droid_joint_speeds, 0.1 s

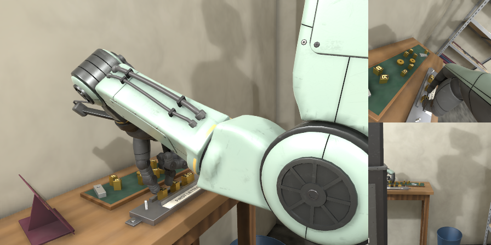R joints 18 2 110 -41 -107 76, 421 -247 51, -1 -4 -100, -31 -95 4, 9, tips 20 36 148, 21 76 150, 8 53 83, -13 49 77. Torso joints 694. Base. Camera 153 254 285, 38 -91 -19, -93 -37 -6

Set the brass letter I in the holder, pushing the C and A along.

[0.34, -0.07, 0.22, 0.29, 0.65, -1.05, 0.90, 0.000, 0.000, 0.000, 0.000, 0.000, 0.000, 0.000, 0.002, 0.019, 0.000, 0.000, 0.000, 0.000, 0.000, 0.000, 0.00]
